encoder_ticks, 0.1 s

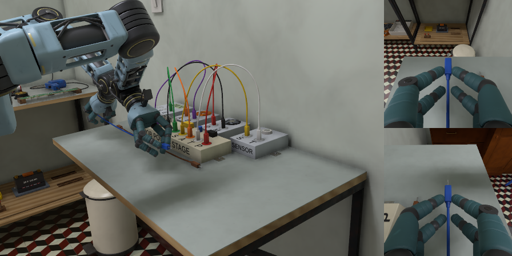R joints 101 6 -124 91 -88 107 79, 428 -165 872, 0 -78 -63, -100 0 0, 9, tips 18 -12 131, 19 13 131, -19 13 131, -19 -10 130. L joints 105 23 -130 103 -96 104 76, 428 261 871, 0 78 -63, 100 0 -1, 10, tips 18 13 131, 19 -13 131, -19 -11 130, -19 13 130. Torso joints 646. Base. Camera -4 -941 1199, 54 78 -30, 81 -58 -7
3196,2117,635,3081,1052,3270,2950,9,18,-12,131,19,13,131,-19,13,131,-19,-10,130,3243,2304,573,3224,961,3230,2911,10,18,13,131,19,-13,131,-19,-11,130,-19,13,130,646,0,0,2048

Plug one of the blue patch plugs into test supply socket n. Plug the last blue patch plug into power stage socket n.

3198,2116,637,3079,1054,3272,2947,5,18,-10,130,19,9,130,-19,10,130,-19,-8,130,3247,2307,573,3225,961,3230,2908,6,18,10,130,19,-9,130,-19,-9,130,-19,10,130,646,0,0,2048
